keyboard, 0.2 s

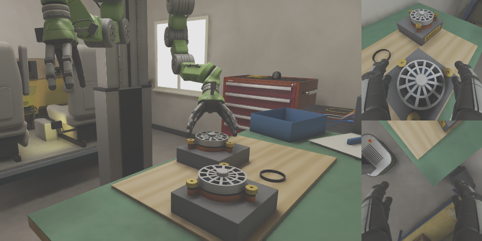R -273 67 658, 13 99 -9, 17 -11 -98, 126, tips 18 -74 147, 18 74 147, -18 74 147, -18 -74 147. L 104 230 836, -3 65 -76, -100 0 4, 126, tips 18 74 147, 18 -74 147, -18 -74 147, -18 74 147. Base. Camera 351, 0 23 97, 100 -1 0

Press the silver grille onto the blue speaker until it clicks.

L> d1 r1
